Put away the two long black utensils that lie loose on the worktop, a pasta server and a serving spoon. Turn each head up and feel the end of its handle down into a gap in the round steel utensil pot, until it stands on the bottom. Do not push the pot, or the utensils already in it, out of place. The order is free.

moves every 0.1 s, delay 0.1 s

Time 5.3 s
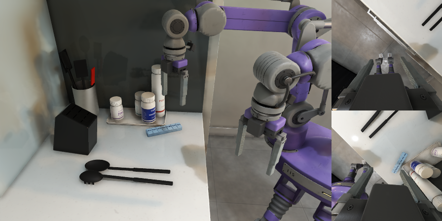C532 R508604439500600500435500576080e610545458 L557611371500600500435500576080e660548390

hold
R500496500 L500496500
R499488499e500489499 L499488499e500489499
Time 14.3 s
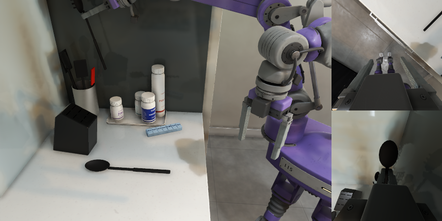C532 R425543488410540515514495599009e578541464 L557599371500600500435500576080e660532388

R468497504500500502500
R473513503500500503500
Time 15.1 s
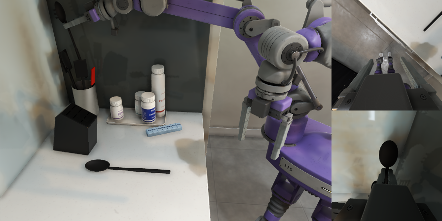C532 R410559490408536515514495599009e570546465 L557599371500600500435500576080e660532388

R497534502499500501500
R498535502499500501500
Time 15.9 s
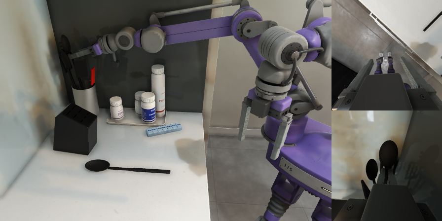C532 R408588492407532515515499599009e566549466 L557599371500600500435500576080e660532388

R499520502499501500500
R499516501499501500500
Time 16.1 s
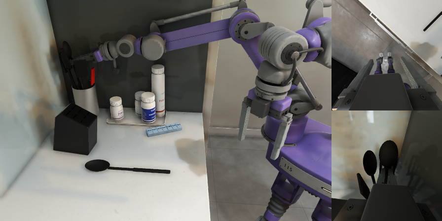C532 R407592492406531515515500599009e566550466 L557599371500600500435500576080e660532388

R499513501
R500510501
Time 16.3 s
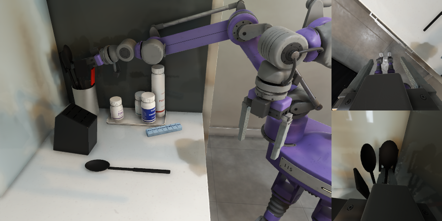C532 R407597492406531515516501599009e564551467 L557599371500600500435500576080e660532388

R500507501
R500505500
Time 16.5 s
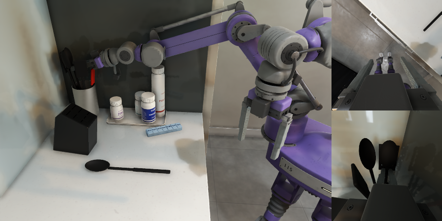C532 R407598493406531515516501599009e564551467 L557599371500600500435500576080e660532388

hold
R499503500500500500500
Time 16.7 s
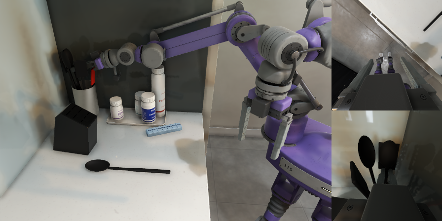C532 R407599493406531515516501599009e564551467 L557599371500600500435500576080e660532388

hold
hold
R499502500500500500510
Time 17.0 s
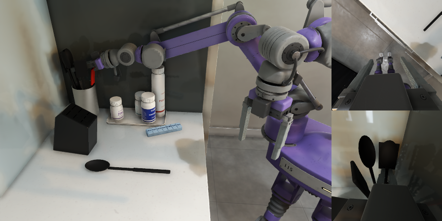C532 R407599493406531515516501599009e564551467 L558599371500600500435500576080e660532388

R500500500
hold
hold
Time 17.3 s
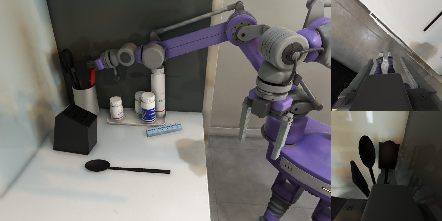C532 R407599493406531515516500599016e564551467 L557599371500600500435500576080e660532388

hold
hold
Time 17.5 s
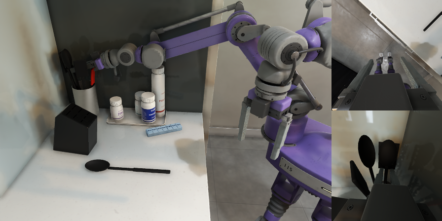C532 R407599493406531515516501599019e564551467 L557599371500600500435500576080e660532388

hold
hold
R504499499
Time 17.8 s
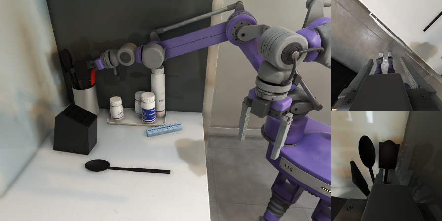C532 R407599493406531515516500599019e564551467 L557599371500600500435500576080e660532388

R509496498
R518492497
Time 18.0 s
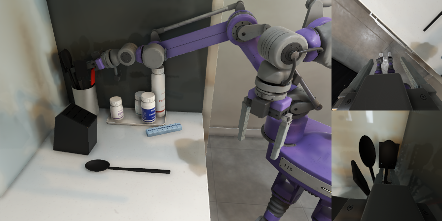C532 R408599492406531515516501599019e564551467 L557599371500600500435500576080e660532388

R526489496
R534484495
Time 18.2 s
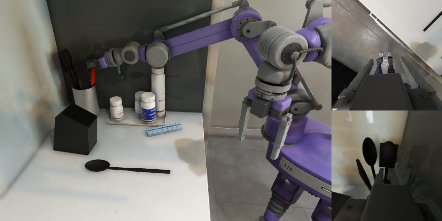C532 R413597492406531515516500599019e567548466 L557599371500600500435500576080e660532388

R538480493
R538478488
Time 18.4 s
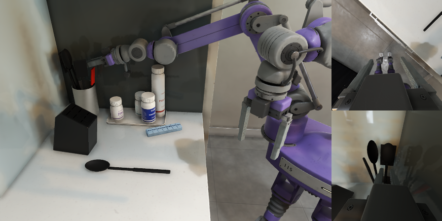C532 R420593490406531515516500599019e574544465 L557599371500600500435500576080e660532388

R536480482499500499500
R530491472499500495500
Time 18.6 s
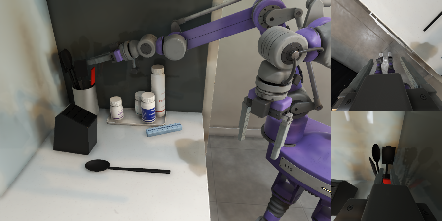C532 R429588487406531515516501599019e582539463 L557599371500600500435500576080e660532388

R524504463499499490500
R518516460498499486500
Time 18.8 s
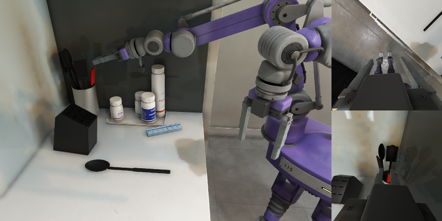C532 R435587481408536515516501599019e589536461 L557599371500600500435500576080e660532388

R515525461498499483500
R514528462498499481500
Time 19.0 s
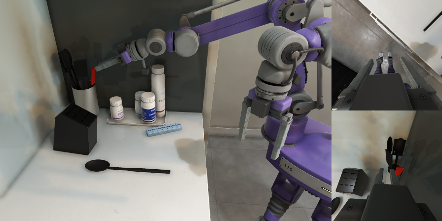C532 R439591472412546513515500599019e593534459 L557599371500600500435500576080e660532388

R514529462498499481500
R514528461498499482500
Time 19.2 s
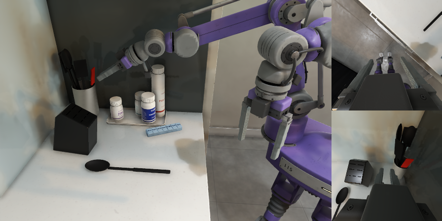C532 R442599462422561512515499599019e592535457 L557599371500600500435500576080e660532388

R515527461498499482500
R515527462497499481500
